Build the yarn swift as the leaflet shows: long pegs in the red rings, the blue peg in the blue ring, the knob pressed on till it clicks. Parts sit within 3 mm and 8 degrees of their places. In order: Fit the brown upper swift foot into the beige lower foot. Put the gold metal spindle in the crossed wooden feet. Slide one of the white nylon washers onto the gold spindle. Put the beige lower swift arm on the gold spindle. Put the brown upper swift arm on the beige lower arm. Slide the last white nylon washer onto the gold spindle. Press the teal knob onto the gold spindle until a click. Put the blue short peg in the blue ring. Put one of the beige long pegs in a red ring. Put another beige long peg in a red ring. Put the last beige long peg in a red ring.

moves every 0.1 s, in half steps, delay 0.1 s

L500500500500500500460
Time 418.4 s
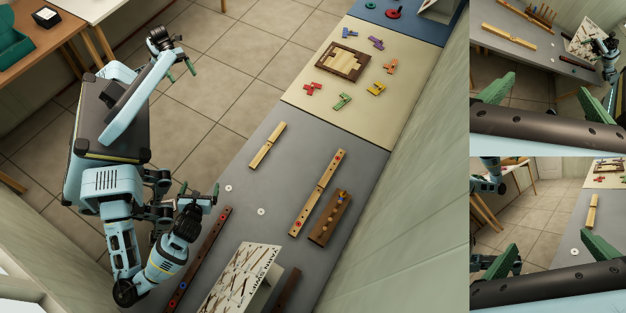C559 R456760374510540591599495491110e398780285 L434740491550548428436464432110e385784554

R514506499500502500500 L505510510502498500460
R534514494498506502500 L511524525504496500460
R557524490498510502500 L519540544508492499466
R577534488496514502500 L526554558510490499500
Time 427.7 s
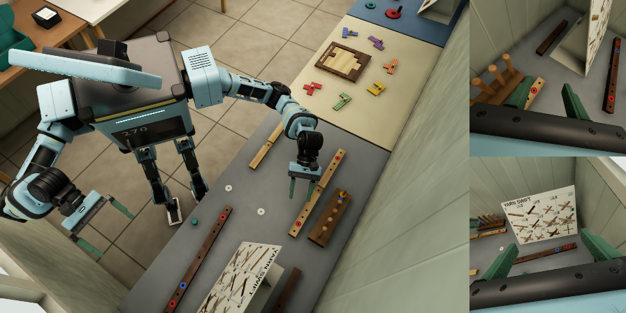C559 R410704310569557456446500416110e314723341 L547764358485564425402500520052e532749470

B502504486
B502503485
B502503485
B502504484
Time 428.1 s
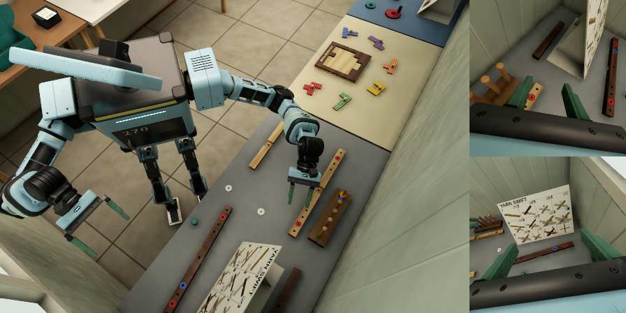C559 R406704309567557453443500418110e311723344 L545764352482564426403500524052e535749465

B502505483
B502505483
B502504483
B503504482
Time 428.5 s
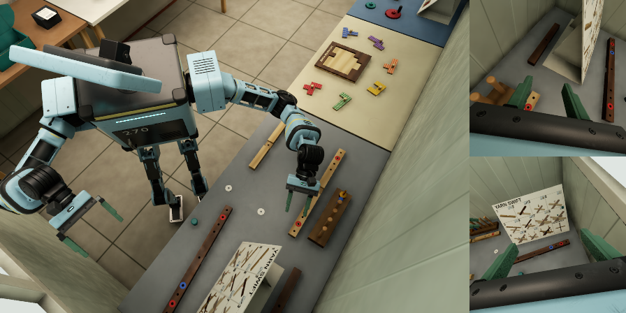C559 R401704309565557450439500421110e309723349 L542764345478564427404500528052e538749457

B503504482
B502505483
B502505483
B502504484
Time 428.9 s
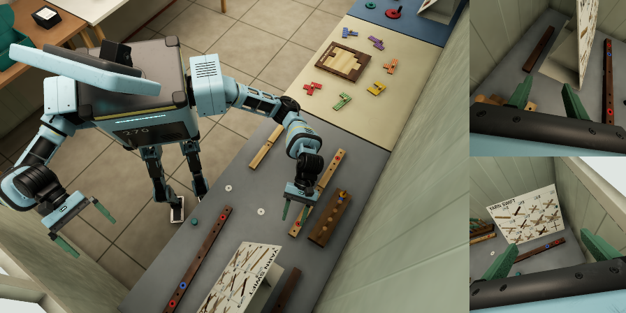C559 R396705308562557446434500425110e305723353 L539764336474564428406500534052e540749449

B502504484
B502504485
B502503486
B501503488
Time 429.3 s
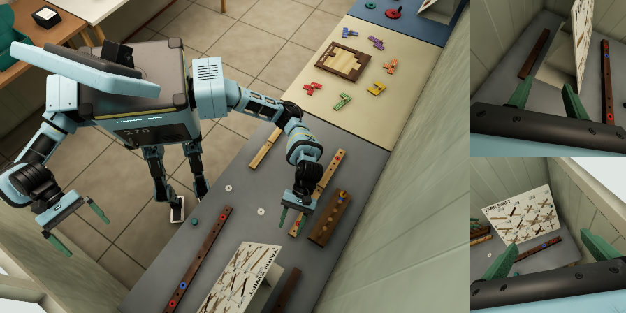C559 R391704308559557443431500428110e303723357 L535764330471564429408500538052e542749442

B501503489
B501503490
B501502492
B501501493
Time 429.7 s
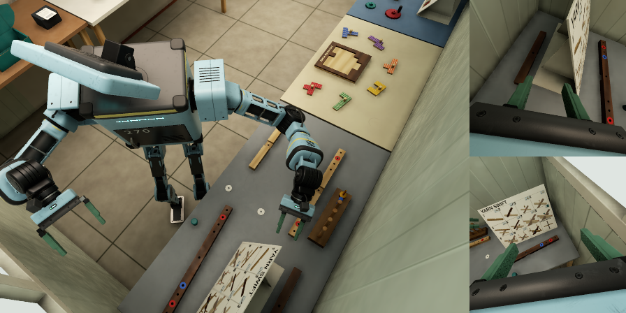C559 R388704308557557441428500430110e301723360 L532764325468564430409500541052e543749437

B501501495
B500501496
hold
hold
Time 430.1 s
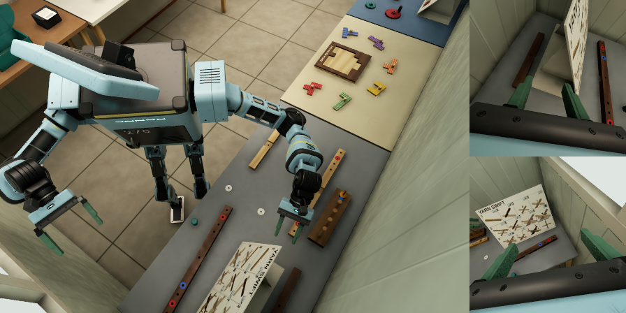C559 R386704308556557441427500431110e301723362 L531764322467564431410500543052e544749435

hold
B501500499
B501501497
B501501497
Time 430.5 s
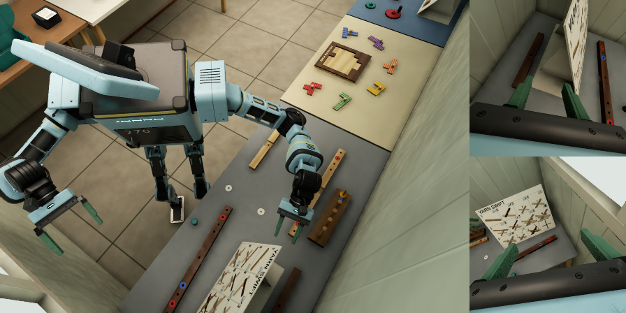C559 R385704308556557440427500432110e300723362 L531764322467564431410500543052e544749434

B500501496
B500501496
B500501495
B501501495
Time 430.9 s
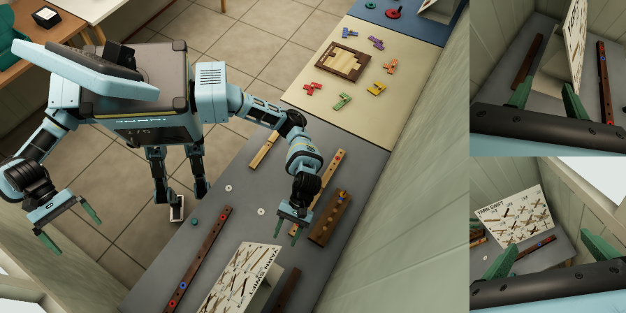C559 R385704308556557440426500432110e300723363 L530764321466564431410500544052e544749433

B501502494
B501502493
B501502493
B501502492
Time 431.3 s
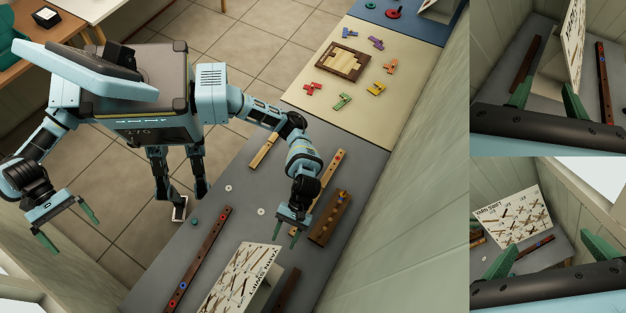C559 R383704308554557439425500434110e299723365 L528764318465564432411500546052e544749430

B501502492
B501502492
B501502492
B501502491
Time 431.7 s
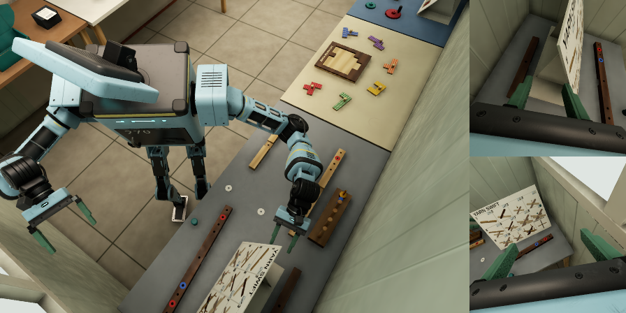C559 R380704309553557437424500435110e298723367 L526764315463564433412500548052e545749426

B501502491
B501502491
B501502491
B501503491
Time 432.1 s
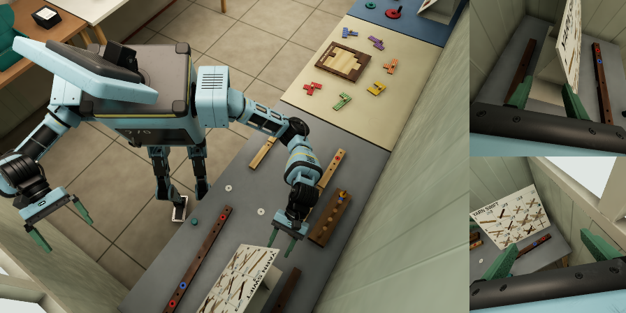C559 R378704309551557436422500438110e297723369 L524764312461564434413500550052e545749422

B501503491
B501502491
B501502492
B501502492
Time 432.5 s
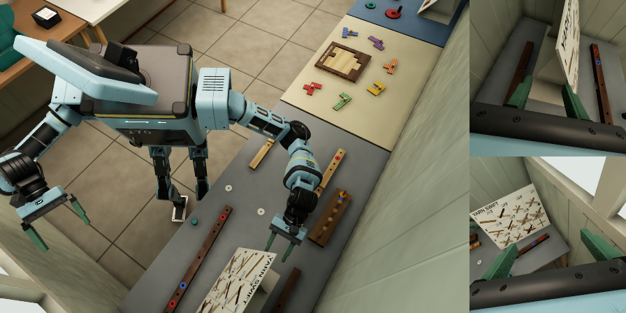C559 R375704310550557435420500440110e296723372 L521764308460564435415500552052e546749418

B501502493
B501502493
B501502493
B501501493
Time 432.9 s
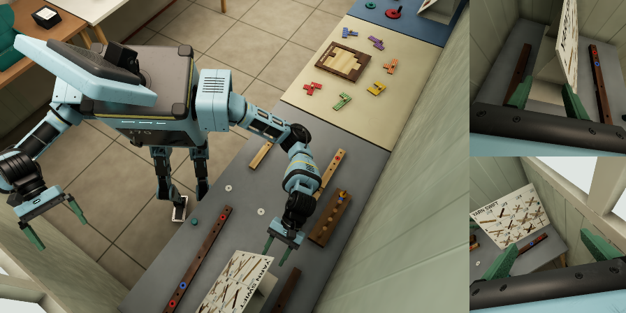C559 R373704310548557433419500442110e295723375 L519764305458564436416500555052e546749414

B501501494
B501501495
B500501496
B500501496
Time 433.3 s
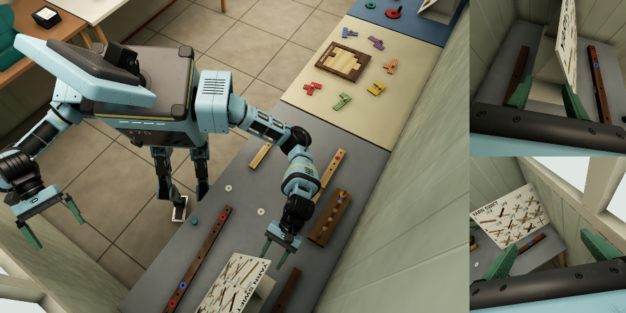C559 R371704310547557433418500443110e295723376 L517764303457564437417500556052e546749412

B500501497
B501501498
B501501498
hold
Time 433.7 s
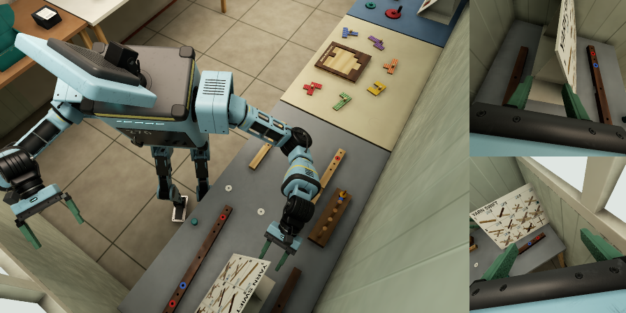C559 R370704311546557432417500444110e295723377 L516764302456564437418500557052e546749410

hold
hold
L511486513500500500500
L527472529500502500500
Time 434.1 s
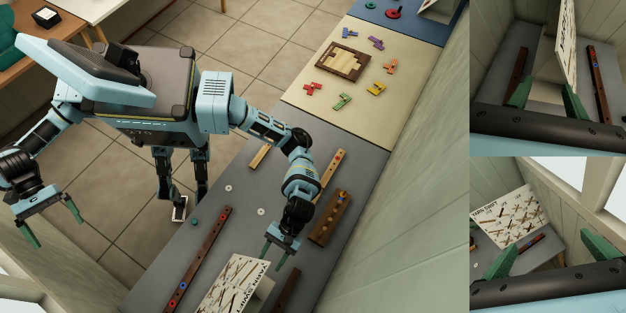C559 R370704310546557432417500444110e295723377 L516764302456564437418499557052e546749410

L543460546
L552464555500502500500
L543504544
L528552521500502500500
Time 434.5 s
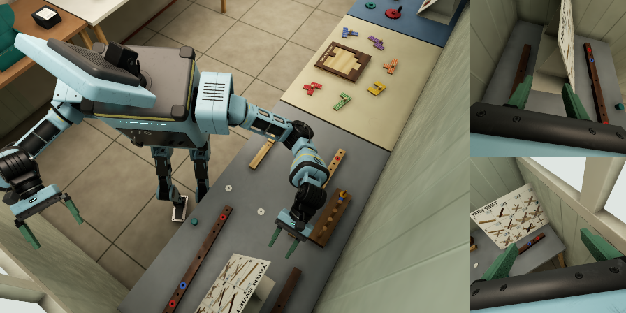C559 R370704310546557432417500444110e294723377 L525756312455564438419500558052e548747417

L509584491e480536504
L498594464500498500500e478532482
L502590445e480526460
L511580434500496500500e478520446
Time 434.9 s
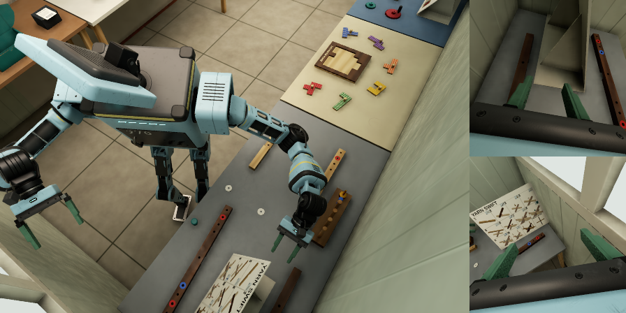C559 R370704310546557432417500444110e295723377 L527774308455564438419499558052e545754419

L521572427500494500500e475518434
L526556425500494498500e472512428
L525544435500494498500
L521530452
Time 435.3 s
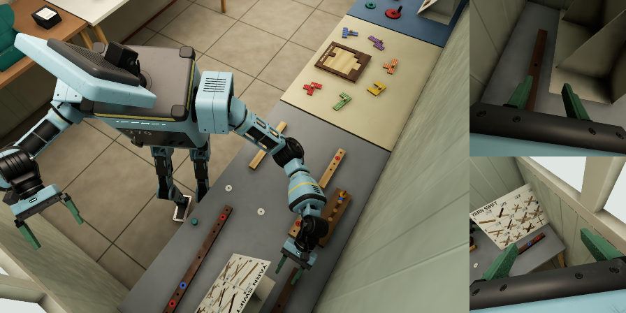C559 R370704310546557432417500444110e295723377 L532789293457564437417500556052e539757405

L513514472
L503504492
hold
hold
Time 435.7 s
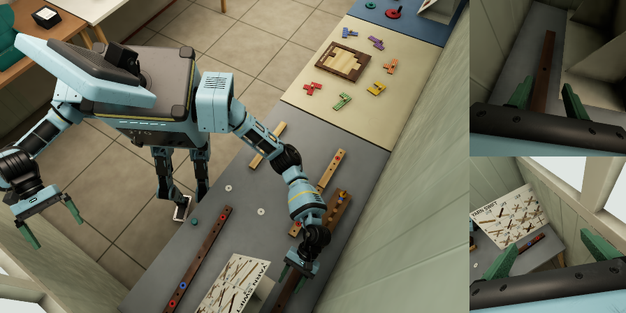C559 R370704310546557432417500444110e295723377 L534792289458564436416500555052e536758398

L500484518503498508500
L496466539508498515500
L486452556510500521500
L473444565513500529500
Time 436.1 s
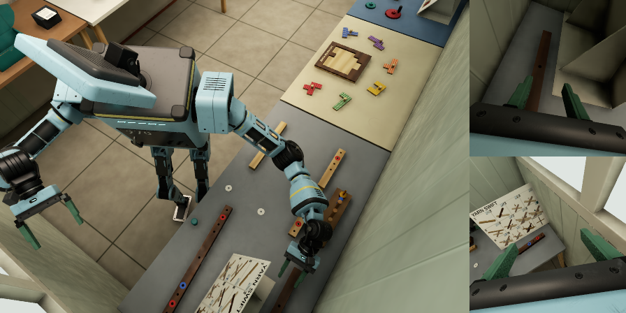C559 R370704310546557432417500444110e295723377 L533785296453563438416490553052e540756404

L453444565515502533500
L434446557515502533500e504508540
L420454547513500533500
L416462539513500533500
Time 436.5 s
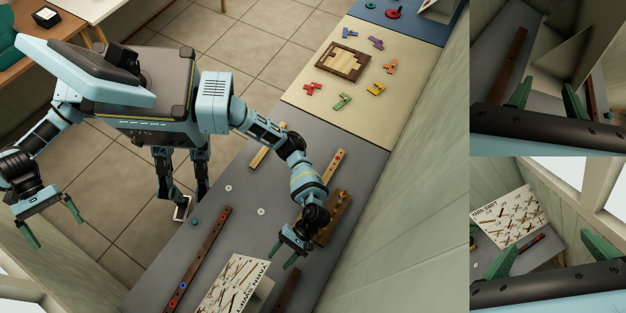C559 R370705310546557432417500444110e295723377 L522775307440557444421467551052e542756411

L427470530511502527500
L444478522508502519500
L469488511505500510500
hold
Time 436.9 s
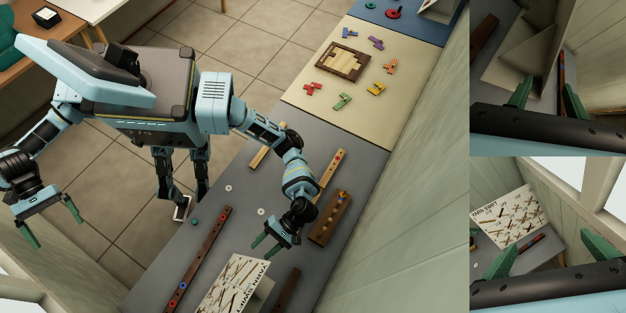C559 R370704310546557432417500444110e295723377 L507769313431550448428450548052e541759416

hold
hold
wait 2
L491500487500500500478
L483502472
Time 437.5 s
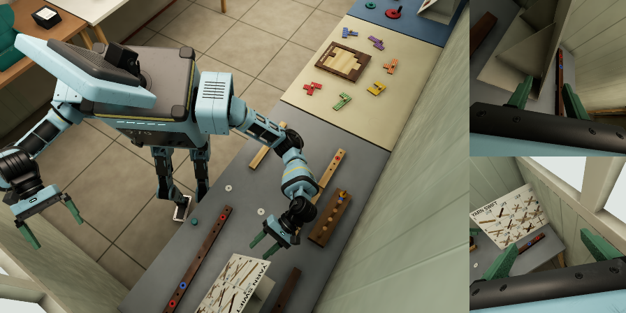C559 R370704310546557432417500444110e295723377 L507769313431550448428450548052e541759416

L478502462500502500500
L478500462
L481500470
L486500479
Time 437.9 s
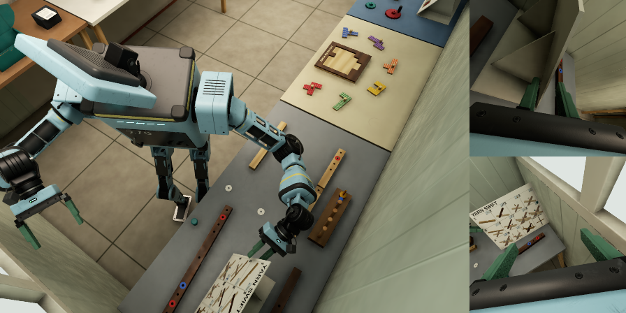C559 R370704310546557432417500444110e295723377 L503769306430550449428450549030e539759409

L493502489
hold
hold
hold
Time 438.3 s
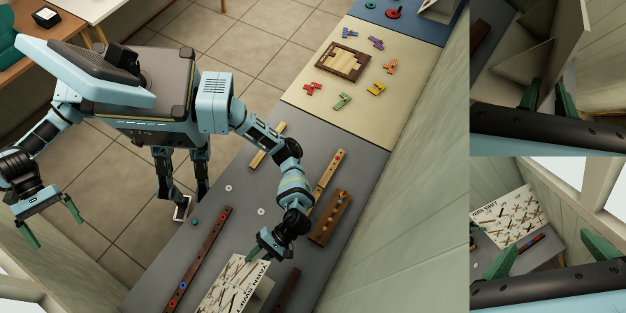C559 R370704310546557432417500444110e295723377 L501770303430550449428450549030e539759406

L500498500498500500470
hold
hold
hold
hold
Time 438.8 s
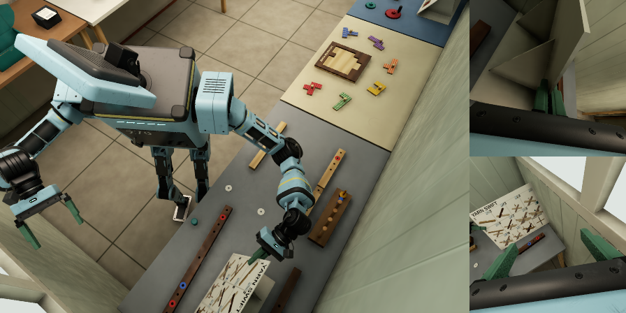C559 R370704310546557432417500444110e295723377 L501770303430550448428450549003e538759406

hold
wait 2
L507500511
L515500525
L521500530500500502500
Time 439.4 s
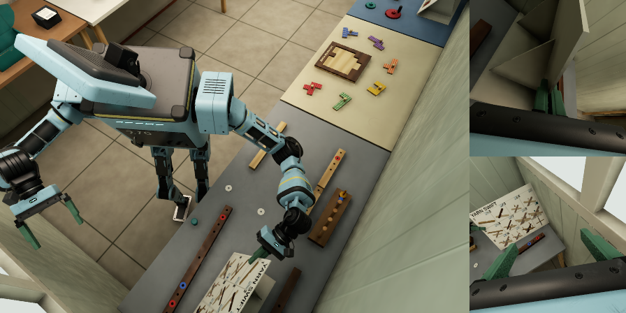C559 R370704310546557432417500444110e295723377 L502770304430550448428450549003e539759407

L523500532
L521502530
L519502528e499506526
L517502524
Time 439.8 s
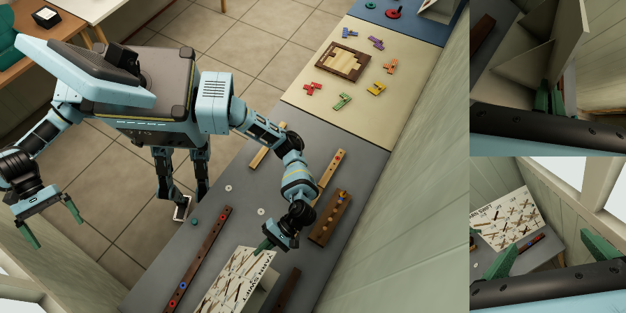C559 R370704310546557432417500444110e295723377 L507770311430550449428450549003e541758413

L512502519
hold
hold
L500502500
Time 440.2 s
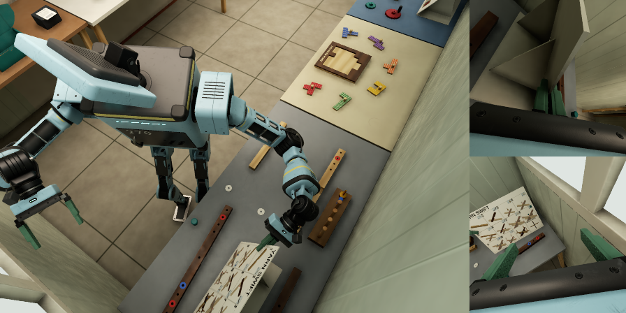C559 R370704310546557432417500444110e294723377 L509769314430550448428450549003e541759417

hold
L500502500500500502540
L500502500500500502540
L500500500500500502540
L500498500500500500531
hold
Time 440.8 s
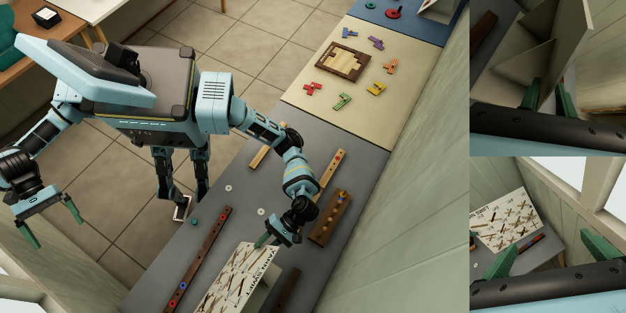C559 R370704310546557432417500444110e295723377 L509770314430550449429450549035e541759417

hold
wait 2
L502500502
L514500519
L530500537
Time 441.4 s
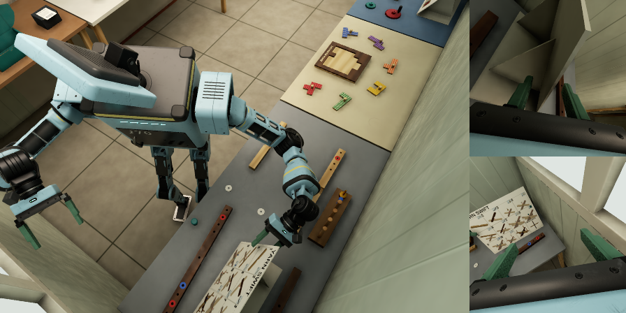C559 R370704310546557432417500444110e295723377 L509770314430550449428450549052e541759417

L551494547497502494500
L569484543493506489500
L582474520490510481500
L586472495487514473500
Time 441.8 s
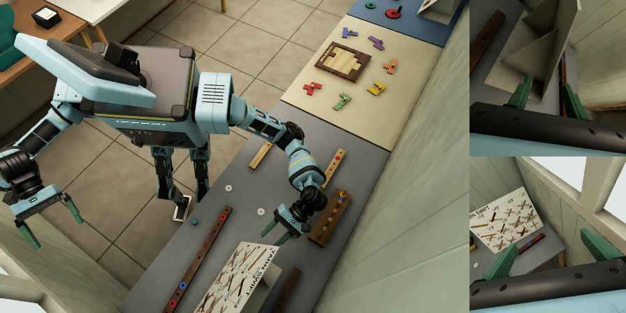C559 R370704310546557432417500444110e295723377 L519768323431551448427454551052e542757425

L568488475485510467500
L542514463482504466500
L509548451483498468500
L486570441485494471500e484524482
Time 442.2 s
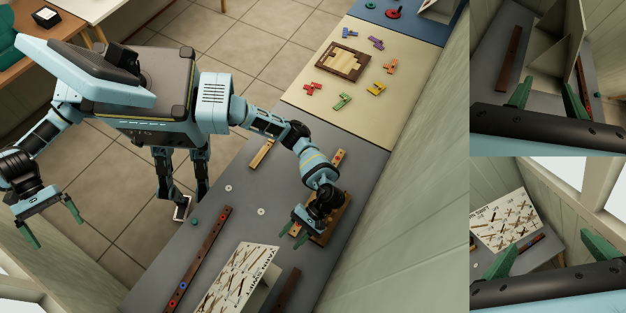C559 R370704310546557432417500444110e295723377 L533766319440560447424477560052e547751421

L483578431488490477500e479530470
L490574423490490483500e477526454
L501566417493492491500e475520436
L509556417496494496500e470516425
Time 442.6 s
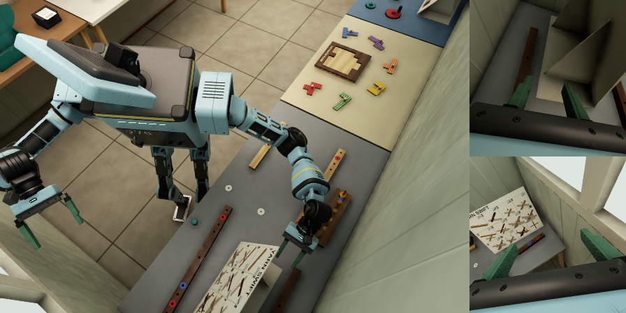C559 R370704310546557432417500444110e295723377 L532781305454564439418497558052e543756414

L513542428498494498500e471510431
L512530444e476506442
L507516471
L501506490
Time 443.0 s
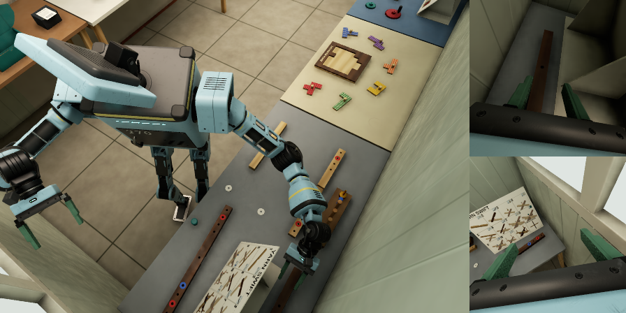C559 R370704310546557432417500444110e295723377 L535791290458564436416500555052e537758399

hold
hold
L495514490
L492528481502498498500
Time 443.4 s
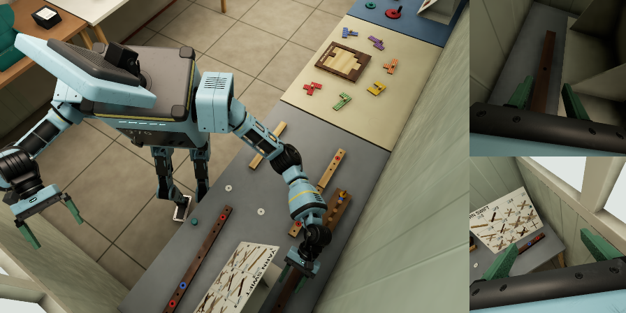C559 R370704310546557432417500444110e295723377 L535792289458564436416499554052e536758398

L489542473
L487548469
L487550473
L490544481
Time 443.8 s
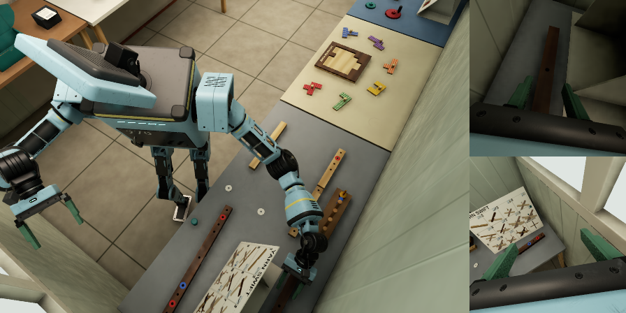C559 R370704310546557432417500444110e295723377 L533800284459565436416500554052e532760392

L493536489
L495526492
hold
L500504500
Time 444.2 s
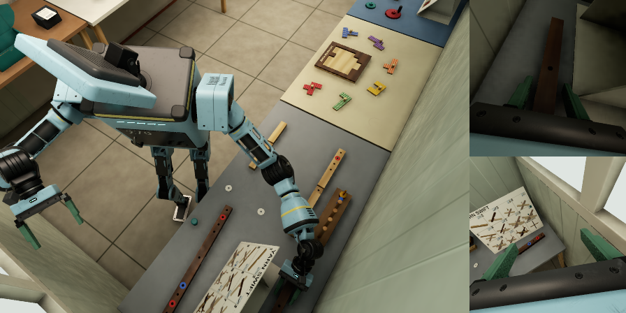C559 R370704310546557432417500444110e295723377 L531808281459565436416500554052e527761387

hold
hold
hold
hold
L500500500500500500460
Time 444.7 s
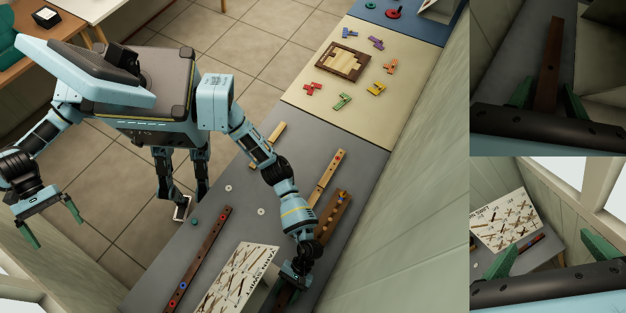C559 R370704310546557432417500444110e295723377 L531808281459565436416500554052e527761387

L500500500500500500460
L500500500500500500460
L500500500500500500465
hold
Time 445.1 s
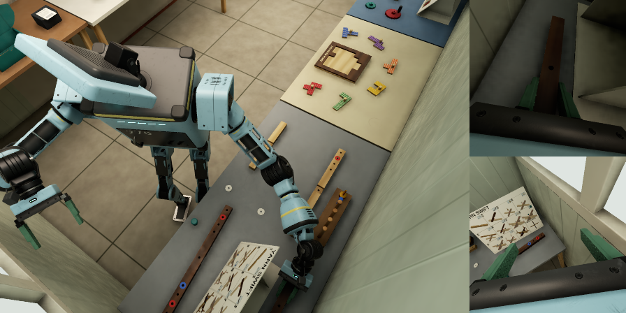C559 R370704310546557432417500444110e295723377 L531808281459565436416500554032e527761387

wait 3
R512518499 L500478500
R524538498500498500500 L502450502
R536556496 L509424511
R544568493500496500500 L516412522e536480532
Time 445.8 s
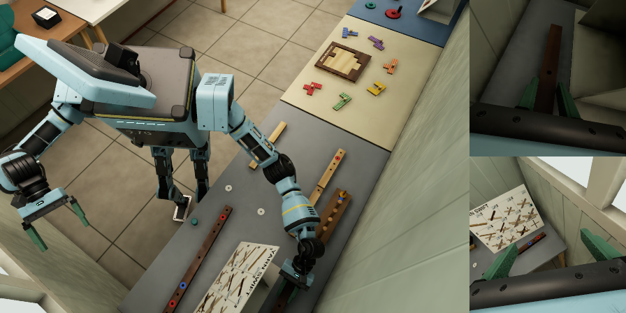C559 R373710310547557433418500443110e295726377 L532801281459565436415500553032e529760389

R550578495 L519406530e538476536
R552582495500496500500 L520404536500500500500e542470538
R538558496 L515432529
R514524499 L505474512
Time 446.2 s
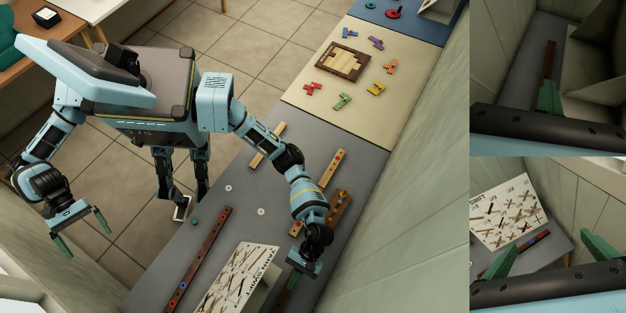C559 R385727309549557434419501441110e301737376 L536780288460565435415501553000e540754398

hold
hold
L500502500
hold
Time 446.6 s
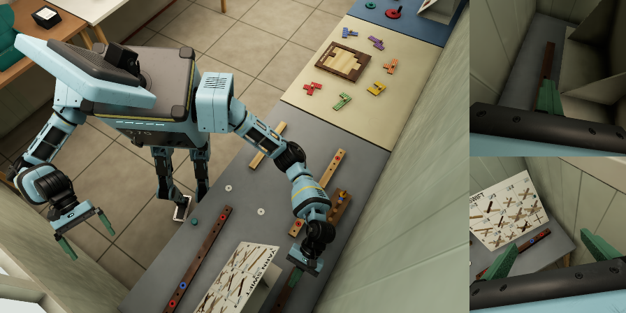C559 R385727309549557434419500441110e301737376 L536780288459565435415500553000e540753398

L500500500500500500540
L500500500500500500540
L500500500500500500540
L500500500500500500536
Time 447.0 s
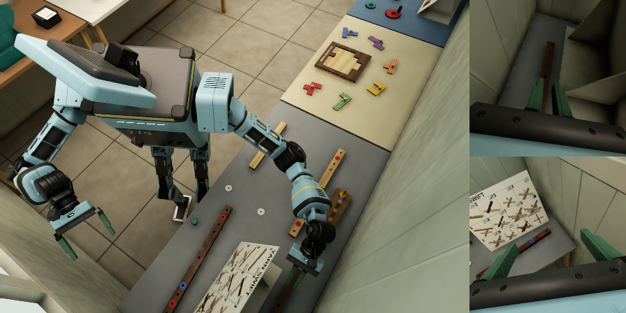C559 R385727309549557434419500441110e301737376 L536780288459565435415500553023e540753398

hold
hold
hold
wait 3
L498516496
